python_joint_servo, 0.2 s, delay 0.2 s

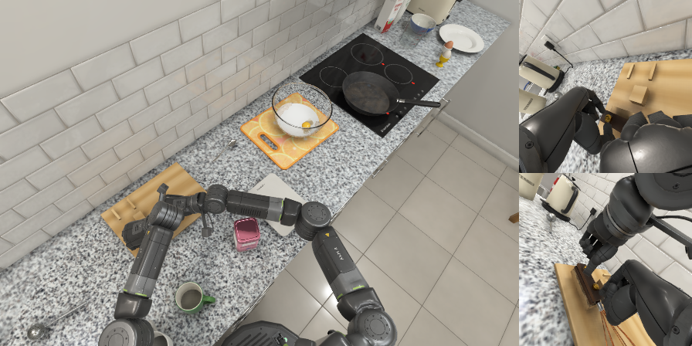R joints 83 20 -79 68 97 -31 -21, 643 49 68, 23 37 -90, 48 76 44, 0, tips 21 44 80, 17 48 125, 6 44 74, -10 40 66, -22 39 60. L joints 87 10 -74 61 40 -109 100, 629 128 60, 0 0 -100, -50 -86 0, 11, tips 18 -28 107, 18 -65 107, 6 -44 74, -10 -40 66, -22 -39 59. Torso joints 272. Base. Camera 195 91 1046, 37 -37 -85, -58 -81 10
right.servo_j([1.447, 0.354, -1.385, 1.195, 1.689, -0.549, -0.361])
right.gripper.move(0.000)
right.move_thumb(0.021, 0.044, 0.080)
right.move_index(0.017, 0.048, 0.125)
right.move_middle(0.006, 0.044, 0.074)
right.move_ring(-0.010, 0.040, 0.066)
right.move_little(-0.022, 0.039, 0.060)
left.servo_j([1.521, 0.168, -1.300, 1.060, 0.706, -1.905, 1.737])
left.gripper.move(0.011)
left.move_thumb(0.018, -0.028, 0.107)
left.move_index(0.018, -0.065, 0.107)
left.move_middle(0.006, -0.044, 0.074)
left.move_ring(-0.010, -0.040, 0.066)
left.move_little(-0.022, -0.039, 0.059)
torso.move(0.272)
base.move(0.000, 0.000, 0.000)

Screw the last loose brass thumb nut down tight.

right.servo_j([1.430, 0.352, -1.382, 1.191, 1.686, -0.541, -0.374])
right.move_thumb(0.022, 0.044, 0.080)
right.move_middle(0.006, 0.043, 0.074)
right.move_ring(-0.010, 0.040, 0.067)
left.servo_j([1.498, 0.169, -1.303, 1.066, 0.695, -1.893, 1.748])
left.move_thumb(0.017, -0.028, 0.107)
left.move_index(0.018, -0.065, 0.108)
left.move_little(-0.021, -0.039, 0.059)
